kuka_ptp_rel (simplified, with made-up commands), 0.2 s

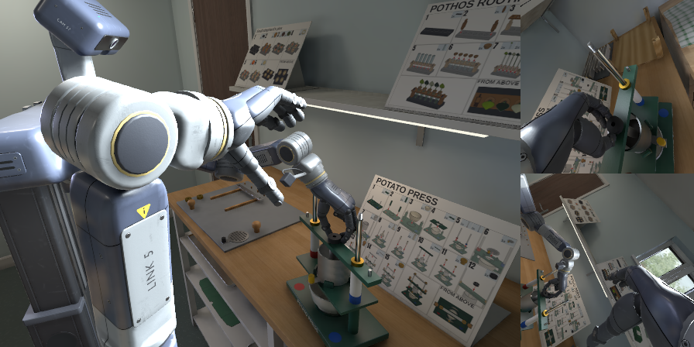R joints 81 70 -5 102 118 -102 -34, 322 -359 539, 67 23 -71, 36 73 58, 96, tips 15 -12 123, 21 106 124, 4 106 125, -13 107 122, -28 104 102. L joints -1 68 -59 73 47 -74 15, 544 -122 231, 1 1 -100, -69 73 0, 18, tips 14 -33 123, 22 -70 126, 6 -61 123, -10 -43 56, -22 -41 51. Torso joints 711. Base. Camera 192 -739 675, 25 90 -37, 96 -28 -6

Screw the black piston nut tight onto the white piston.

L: GRIP(1.9)
L: SET_thumb({thumb_x -0.3, thumb_y -1.6, thumb_z -0.7})
L: SET_index({index_x -1.0, index_y 1.5, index_z -1.3})
L: SET_ring({ring_x 0.3, ring_y -0.9, ring_z 0.2})
